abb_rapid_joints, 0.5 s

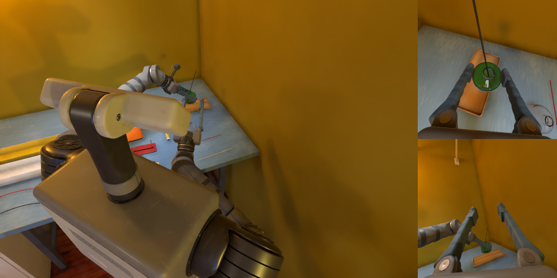R joints 31 -1 -68 102 78 60 76, 513 177 283, 78 30 55, 40 -92 -6, 50. L joints 65 43 -52 53 -107 63 -54, 794 384 91, 62 -39 -68, -53 -85 1, 67. Camera -140 -273 818, 64 37 -68, 50 -87 -1
T_ROB_R: MoveAbsJ [30.5,-1.1,-68.4,101.7,77.9,59.6,76.3], vmax, fine, tool0;
T_ROB_R: g_MoveTo 49.8;
T_ROB_L: MoveAbsJ [64.8,42.7,-52.1,52.8,-107.3,63.5,-54.1], vmax, fine, tool0;
T_ROB_L: g_MoveTo 67.4;

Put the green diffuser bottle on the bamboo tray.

T_ROB_R: MoveAbsJ [30.6,-1.0,-68.5,101.8,78.0,59.5,76.4], vmax, fine, tool0;
T_ROB_L: MoveAbsJ [67.9,38.8,-52.9,43.4,-108.3,62.8,-55.8], vmax, fine, tool0;
T_ROB_L: g_MoveTo 58.3;
